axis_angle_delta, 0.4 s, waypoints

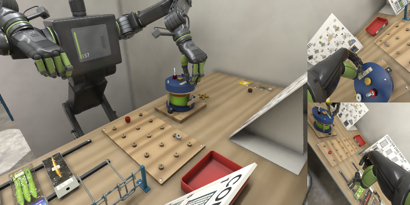R 384 -241 234, 0 0 -100, 91 42 0, 13, tips 18 27 106, 18 67 108, 6 43 74, -10 40 66, -22 39 60. L 537 158 146, -1 1 -100, -99 13 1, 9, tips 16 -35 124, 24 -59 125, 6 -59 124, -10 -41 58, -21 -40 53. Base. Camera 920 -343 408, -67 55 -49, 66 75 -7

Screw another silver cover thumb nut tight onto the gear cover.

right position: 0.0 -0.1 0.0; rotation: -0.02 0.73 0.68 0.8; gripper: 1.4; thumb: 0.0 -0.1 0.0; index: 0.0 0.1 0.0; middle: 0.0 0.0 0.0; ring: 0.0 0.0 0.0; little: 0.0 0.0 -0.1
left position: 0.3 0.2 0.1; rotation: -0.01 0.00 -1.00 35.8; gripper: 0.0; thumb: 0.0 -1.5 -0.6; index: -0.1 0.5 -0.2; middle: 0.0 0.5 -0.2; ring: 0.0 0.0 0.0; little: 0.0 0.0 0.0
base: 0.0 0.0 0.0
